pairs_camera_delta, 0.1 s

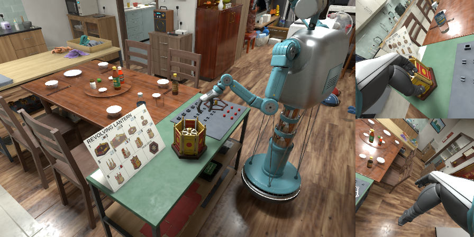R 587 -775 1583, 1 83 55, -62 -43 66, 96, tips 15 -12 123, 21 106 124, 4 106 125. L 165 -50 1360, -4 84 53, 96 -12 25, 44, tips 15 -17 124, 21 -77 125, 4 -76 125. Base. Camera 927, 0 -83 -55

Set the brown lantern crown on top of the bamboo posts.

R: position x=+0 y=+0 z=+0 | L: position x=+18 y=-15 z=+50 rotation rx=+0.3 ry=+3.7 rz=+1.9 grip=-1 thumb thumb_x=+0 thumb_y=+1 thumb_z=+0 | base forward=+0 left=+0 turn_left=+0.0
